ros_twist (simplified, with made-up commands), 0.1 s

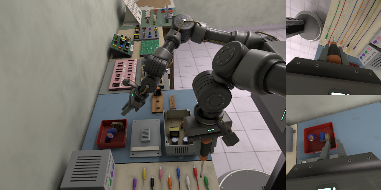R 717 -148 98, 67 2 -74, 2 -100 0, 22. L 420 224 271, 0 0 -100, 98 18 0, 29. Camera 528 615 782, 9 -79 -61, -99 -4 -10

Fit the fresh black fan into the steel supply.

right_twist: {linear: {x: -0.123, y: -0.158, z: 0.012}, angular: {x: -0.02, y: 0.99, z: 0.05}}
right_gripper: {position: 0.022}
left_twist: {linear: {x: 0.000, y: 0.000, z: 0.000}, angular: {x: 0.00, y: 0.00, z: 0.00}}
left_gripper: {position: 0.000}
